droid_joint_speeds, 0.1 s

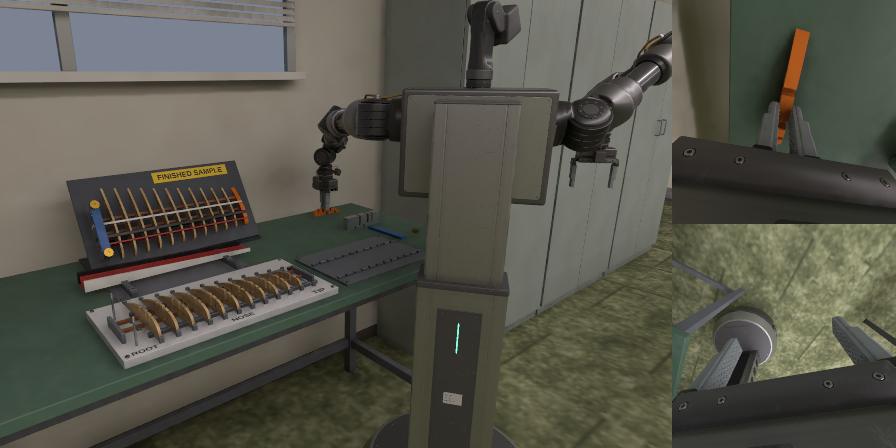R joints -49 140 31 110 -53 19 142, 492 -386 1029, 0 0 -100, 13 -99 0, 110. L joints 85 35 -130 32 -61 32 -119, 602 564 852, -1 0 -100, -58 -81 0, 13. Torso joints 772. Base. Camera -1281 3 1383, 92 25 -29, 26 -96 0

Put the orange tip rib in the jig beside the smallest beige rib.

[0.01, -0.01, 0.00, 0.01, 0.00, 0.00, 0.00, 0.00, 0.21, 0.22, 0.21, 0.47, -0.16, -0.34, 0.04, 1.00, 0.000, 0.000, 0.000, 0.00]
